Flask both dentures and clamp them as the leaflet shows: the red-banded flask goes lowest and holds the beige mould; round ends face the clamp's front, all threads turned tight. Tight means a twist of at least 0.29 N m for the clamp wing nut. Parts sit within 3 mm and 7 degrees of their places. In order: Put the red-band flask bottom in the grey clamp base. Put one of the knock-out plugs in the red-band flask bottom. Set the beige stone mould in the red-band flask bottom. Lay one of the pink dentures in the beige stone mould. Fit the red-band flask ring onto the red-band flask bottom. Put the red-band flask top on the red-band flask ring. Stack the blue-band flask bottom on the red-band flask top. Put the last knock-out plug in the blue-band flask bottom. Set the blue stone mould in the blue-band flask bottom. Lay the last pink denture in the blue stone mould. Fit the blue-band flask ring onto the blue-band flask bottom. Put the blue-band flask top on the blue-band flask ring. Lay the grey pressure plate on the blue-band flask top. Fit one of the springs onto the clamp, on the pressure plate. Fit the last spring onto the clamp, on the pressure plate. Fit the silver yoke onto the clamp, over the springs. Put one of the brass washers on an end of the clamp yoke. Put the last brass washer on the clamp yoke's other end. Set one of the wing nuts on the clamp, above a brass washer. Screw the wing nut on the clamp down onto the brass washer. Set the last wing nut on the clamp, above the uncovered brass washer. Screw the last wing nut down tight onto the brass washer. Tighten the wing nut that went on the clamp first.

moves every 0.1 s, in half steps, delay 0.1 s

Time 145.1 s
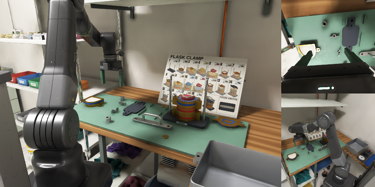C519 R458581515501600499586499450110e439478436

R407554537
R416550535
R443542524
R469534511
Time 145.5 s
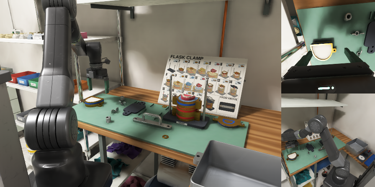C519 R438593524501600500587499450110e430485446

R490518504499500502500
hold
R501498498
hold
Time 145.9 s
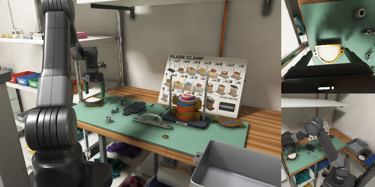C519 R433598526500600499587499450110e428488449

hold
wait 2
R503500497
hold
hold
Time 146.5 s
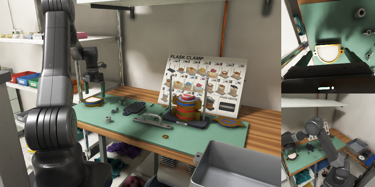C519 R434598526500600499587500450110e428488449

hold
R501512498
R501526498502502501500
R499538497
R499540497500502500500
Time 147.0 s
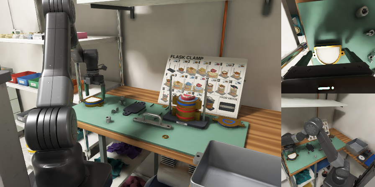C519 R434602526500600500586500450110e428489451

R499532497
R501522498
R501510498
hold
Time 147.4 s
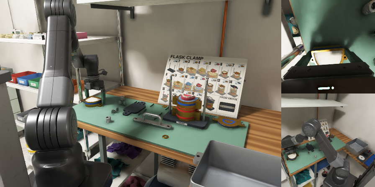C519 R433609526500600499586500449110e427492454

R501498498
R501498498500500500460
R501498498500500500460
R501498498500500500460
hold
R501498498500500500460
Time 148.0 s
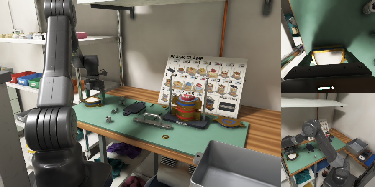C519 R433609526500600499586500449095e427492454

R501498498500500500490
R501498498500500500490
R501498498500500500490
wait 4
R502482496
R507464494
R525454480
R547452465
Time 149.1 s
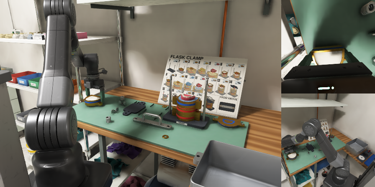C519 R434606526500600499586500449096e428490452

R567448452
R579444444500500500500
R585442440
R588442439
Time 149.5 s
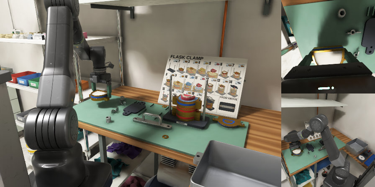C519 R447596516500600500586500449096e435482442

R588442439
R587444441
R587444441
R589444441
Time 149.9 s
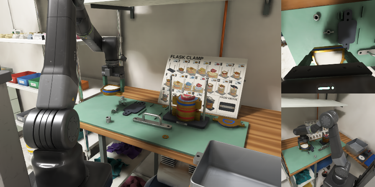C519 R467584504500600500586500449096e442475429

R589444441
R590446444
R592446445
R592448445
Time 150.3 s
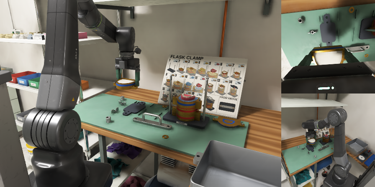C519 R486572492500600500586500449096e448471419

R593448447
R597450449
R598450452
R599452454
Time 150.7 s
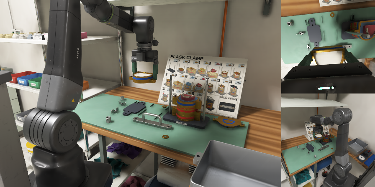C519 R507562480500600500586500449096e453469413

R603456460
R605462465
R608470473
R606478483
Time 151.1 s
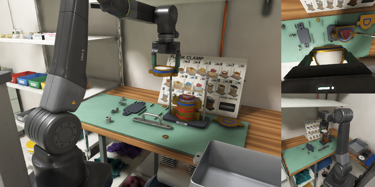C519 R530553472500600500586500449096e462471413

R590492498500498500500
R568510508
R545544512
R529574510
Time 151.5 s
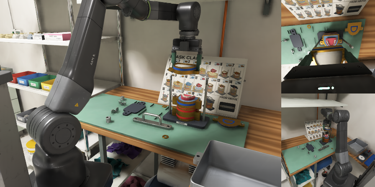C519 R550552471499600500587501450096e475477419

R516592504
R506592502
R498570499
R496544498
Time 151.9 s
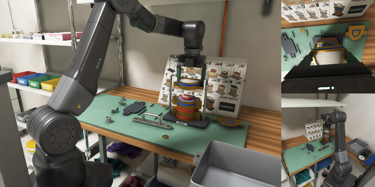C519 R555571473499600500587501450096e481483424

R496518498
hold
R496496498
hold
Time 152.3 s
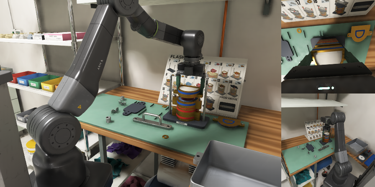C519 R555578473500600500587500450096e483484426

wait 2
R494496498
hold
R494494500
R496494498
hold
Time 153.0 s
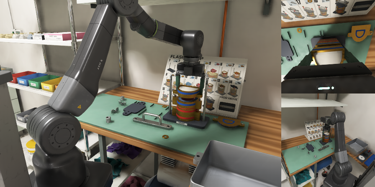C519 R554578473500600500587500450096e482484426

hold
R498498499
R498502499
R496506498
